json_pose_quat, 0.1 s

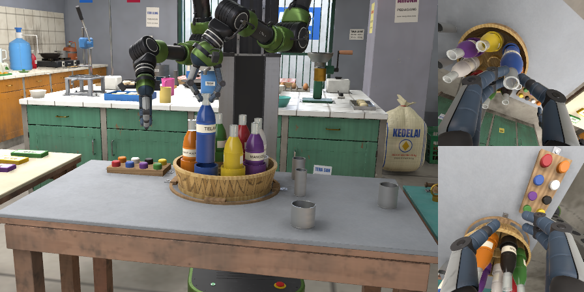R 374 -349 951, 0 0 -100, -98 -19 0, 36, tips 0 -27 145, 12 26 147, -12 26 146. L 510 -151 1053, 0 0 -100, 26 -97 0, 14, tips 0 19 145, 12 -11 146, -12 -14 146. Base. Camera 1805 -100 1210, -97 -1 -23, -1 100 1
{"right": {"position": [0.374, -0.349, 0.951], "rotation": [0.001, -0.771, 0.637, 0.000], "gripper": 0.036, "thumb": [0.000, -0.027, 0.145], "index": [0.012, 0.026, 0.147], "middle": [-0.012, 0.026, 0.146]}, "left": {"position": [0.510, -0.151, 1.053], "rotation": [0.001, -0.992, -0.129, 0.002], "gripper": 0.014, "thumb": [0.000, 0.019, 0.145], "index": [0.012, -0.011, 0.146], "middle": [-0.012, -0.014, 0.146]}, "base": [0.000, 0.000, 0.000]}

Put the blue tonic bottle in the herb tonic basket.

{"left": {"position": [0.511, -0.149, 1.036], "rotation": [0.002, -0.992, -0.129, 0.005], "gripper": 0.000, "thumb": [0.000, 0.005, 0.140], "index": [0.012, 0.000, 0.141], "middle": [-0.012, 0.000, 0.141]}}
